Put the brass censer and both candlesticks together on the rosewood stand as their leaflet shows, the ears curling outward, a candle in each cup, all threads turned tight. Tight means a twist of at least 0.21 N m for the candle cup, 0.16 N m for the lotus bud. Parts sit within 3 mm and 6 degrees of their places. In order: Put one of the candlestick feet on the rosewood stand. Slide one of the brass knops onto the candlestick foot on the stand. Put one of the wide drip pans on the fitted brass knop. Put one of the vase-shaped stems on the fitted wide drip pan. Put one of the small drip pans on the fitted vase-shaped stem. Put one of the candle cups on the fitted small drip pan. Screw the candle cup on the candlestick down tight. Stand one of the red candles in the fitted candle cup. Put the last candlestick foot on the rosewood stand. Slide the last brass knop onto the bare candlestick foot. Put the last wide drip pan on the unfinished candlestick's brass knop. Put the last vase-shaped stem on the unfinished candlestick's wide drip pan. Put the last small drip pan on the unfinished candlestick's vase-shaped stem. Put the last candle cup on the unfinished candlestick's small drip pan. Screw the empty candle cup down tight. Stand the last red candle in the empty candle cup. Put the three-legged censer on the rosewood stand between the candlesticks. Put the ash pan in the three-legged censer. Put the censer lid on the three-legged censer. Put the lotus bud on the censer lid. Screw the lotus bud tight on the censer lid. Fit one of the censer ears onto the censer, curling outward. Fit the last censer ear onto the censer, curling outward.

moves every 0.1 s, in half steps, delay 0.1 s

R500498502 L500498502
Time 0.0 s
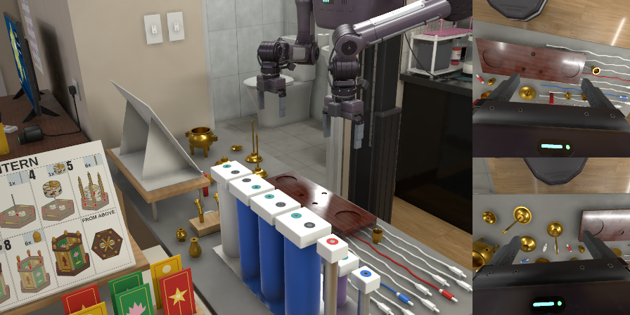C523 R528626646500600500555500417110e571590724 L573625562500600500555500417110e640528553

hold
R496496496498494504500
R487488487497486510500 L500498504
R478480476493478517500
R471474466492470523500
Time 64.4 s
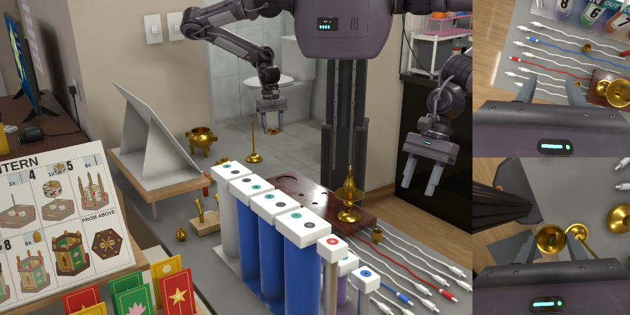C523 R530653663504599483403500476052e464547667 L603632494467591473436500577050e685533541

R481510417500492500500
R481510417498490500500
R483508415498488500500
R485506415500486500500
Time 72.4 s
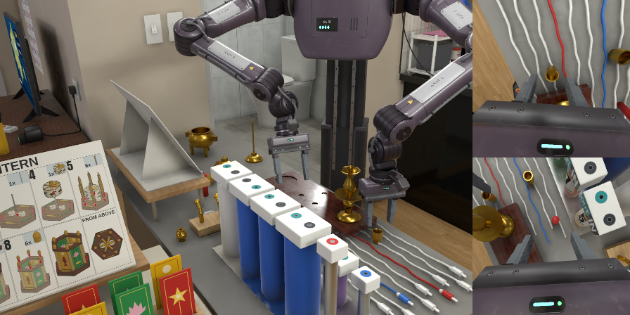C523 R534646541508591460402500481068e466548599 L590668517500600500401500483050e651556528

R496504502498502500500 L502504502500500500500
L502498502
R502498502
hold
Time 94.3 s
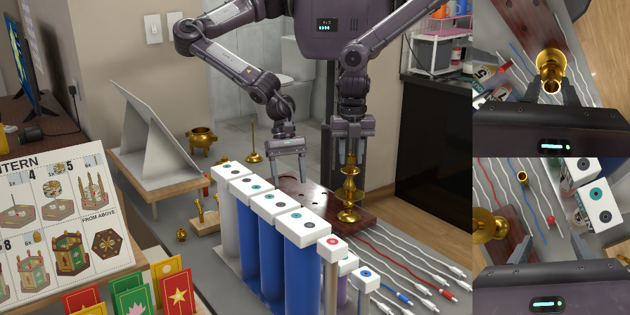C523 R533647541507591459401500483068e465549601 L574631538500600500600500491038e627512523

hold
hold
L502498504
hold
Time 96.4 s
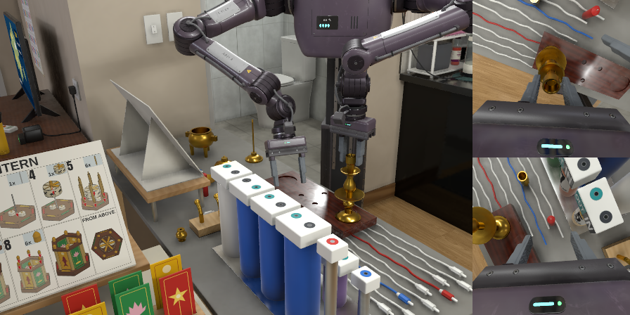C523 R533647541507591458401500483068e466549601 L574631538500600500420500560038e638531521

L500498502500392500500
L502500502500392500500e500508502
L502498502500392500500e494494500
L502500502500392500500
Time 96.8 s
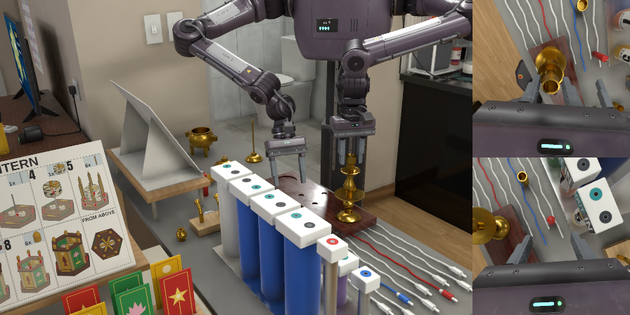C523 R533647541507591459401500483068e465549601 L574631538500600500402500482038e640535521

L502500502500392500500e496500500
L502498502500392500500e494496500
L500498502500394500500e498502500
L500498502500392500500e498494498
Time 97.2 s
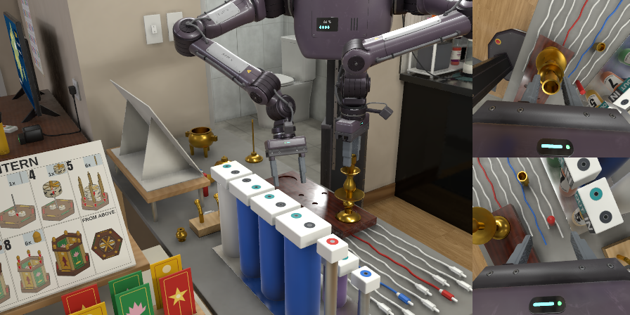C523 R533647541507591459401500483068e466549601 L574631538500600500446500416038e640534521

L502498502500392500500
L502498502500392500500e500500500
L502500502500392500462e494498500
L500500500500392500500
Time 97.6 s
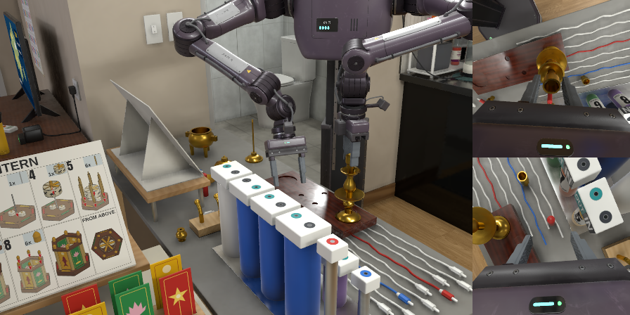C523 R533647541507591459401500483068e465549601 L574631539500600500525500403038e640534521

L500500502500400500500e502516502
L502500502500438500500
L502498502500486500500
L502498502500542500500
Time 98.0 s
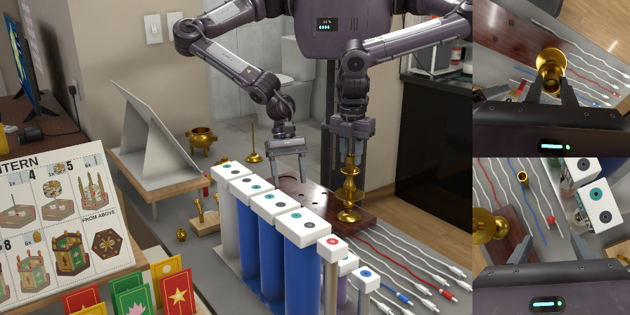C523 R533647541507591459401500483068e466549601 L574631538500600500580500440028e640536521

L502500502500588500500
L502500502500606500500e490474497
L502500502500608500500
L502500502500608500500
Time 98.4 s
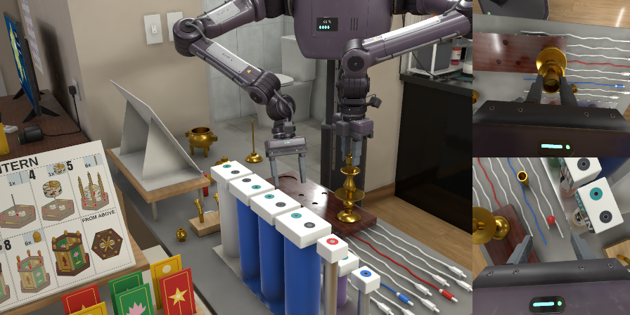C523 R533647541507591459401500483068e466549601 L574631538500600500539500408028e639533521

L502500502500608500500
L502500502500608500500e488472499
L502500502500608500500
L502500502500608500500
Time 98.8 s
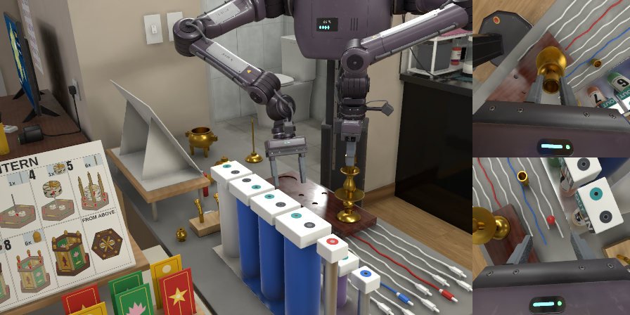C523 R533647541507591459401500483068e466549601 L574631539500600500459500409028e637528521

L502500500500608500500
L502500500500608500500e484470501
L502500500500608500500
L502500500500608500500
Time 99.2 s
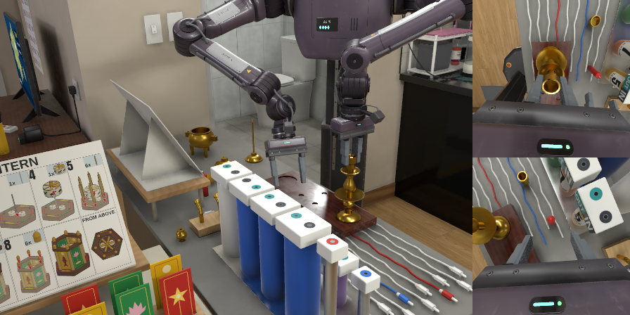C523 R533647541507591459401500483068e466549601 L574631539500600500405500469028e634522521

L502500500500608500500
L502500500500608500500
L502502502500606500500e488490503
L502502502500608500500e496496500
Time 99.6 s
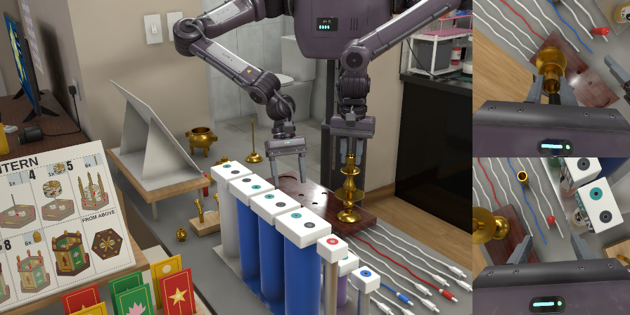C523 R533647541507591459401500483068e466549601 L574631538500600500412500548028e631517521

L500502500500608500500e500504498
L500502500500608500500e494502500
L502502502500608500500e498504500
L500502502500608500500e496504500
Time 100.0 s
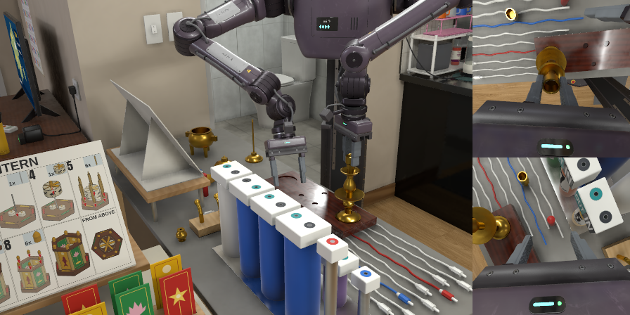C523 R533647541507591459401500483068e466549601 L574631538500600500476500597028e630516522

L500502502500608500500e500508498
L500502502500608500500
L500502502500608500500e496504500
L500502502500608500500
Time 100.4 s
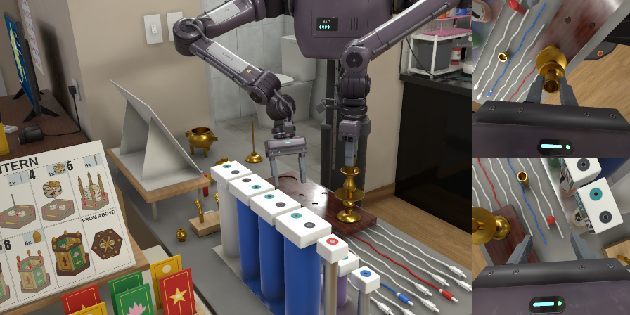C523 R533647541507591459401500483068e466549601 L574631538500600500554500584028e630516522

L500502502500608500510
L500502502500608500500
L502502502500600500500
L502502502500562500500
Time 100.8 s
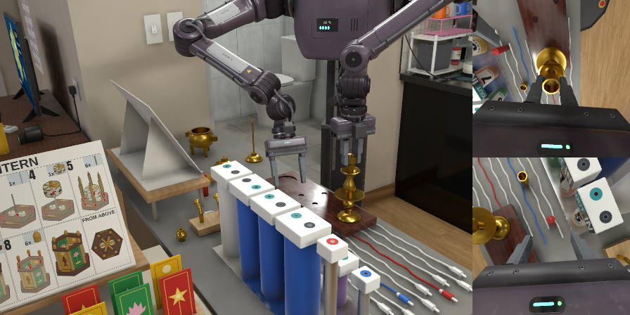C523 R533647541507591459401500483068e465549601 L574631538500600500599500517028e628513522

L502500502500522500500
hold
hold
hold
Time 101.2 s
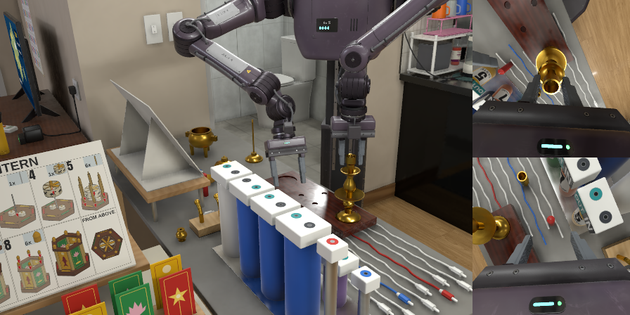C523 R533647541507591459401500483068e465549601 L574631538500600500599500489038e626511523

hold
L500498502500456500500
L500496502500412500500
L502498502500396500500
L502500502500396500500
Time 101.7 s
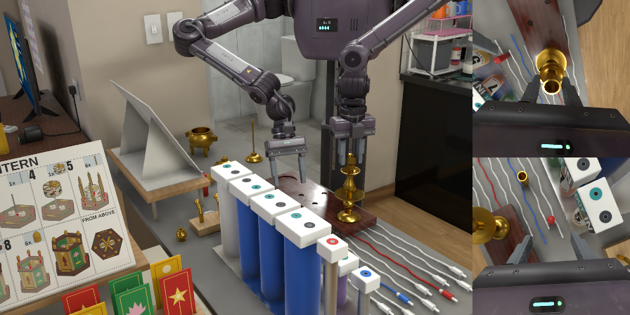C523 R533647541507591459401500483068e465549601 L574631539500600500598500522038e628514522

L502500502500396500500
L502498502498396500500
L500498502498396500500e510522497
L500500502500396500500
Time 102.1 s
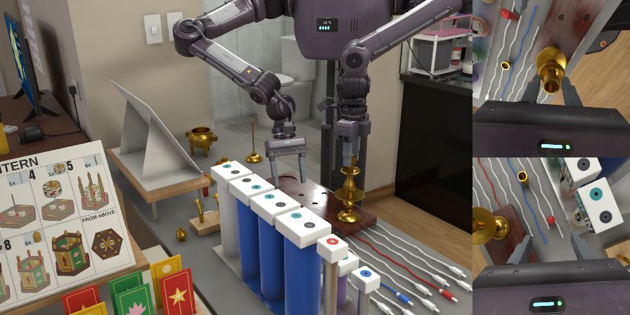C523 R533647541507591459401500483068e465549601 L574631538500600500553500585038e633520521

L502500502500396500500
L502500502500396500500
L502498502498398500500
L502498502498396500500e508520499
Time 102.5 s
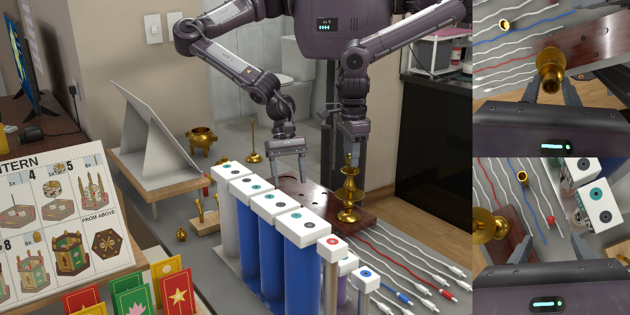C523 R533647541507591459401500483068e466549601 L574631539500600501476500597038e636526521

L500500502500396500500
L500500502500396500500
L502500502500396500500
L502498502500396500500
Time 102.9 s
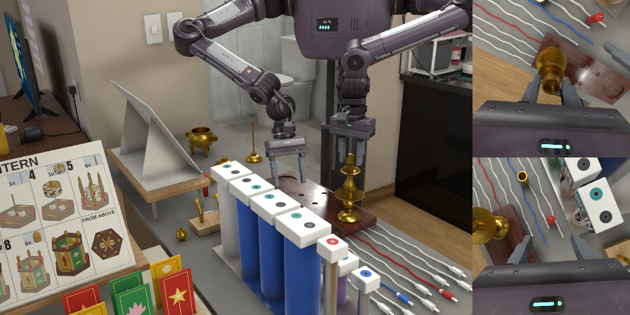C523 R533647541507591459401500483068e466549601 L574631538500600500414500551038e638531521

L502498502500398500500e504516502
L502500502500398500500
L500500502498396500500e494500500
L502500502500396500500
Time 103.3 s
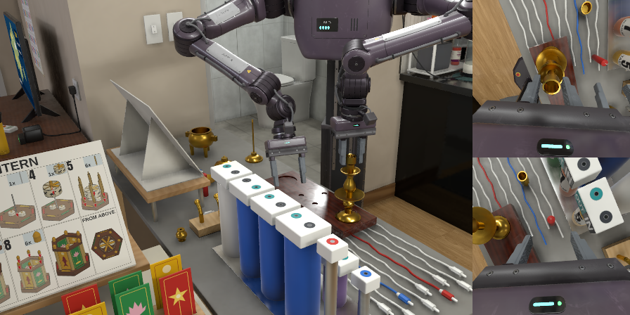C523 R533647541507591459401500483068e465549601 L574631538500600500403500475038e640535521

L500498502500396500500e498492498
L502500502500396500500e496492498
L500498502500396500500
L502498502500396500462e500510502
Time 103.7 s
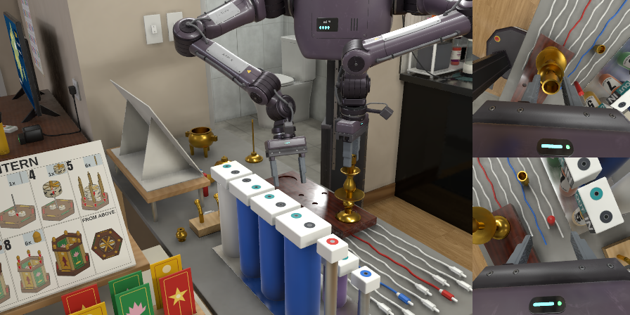C523 R533647541507591459401500483068e465549601 L574631538500600500450500414038e640534521

L502498502500396500500e496500500
L502500502500404500500e492488499
L502500502500440500500
hold
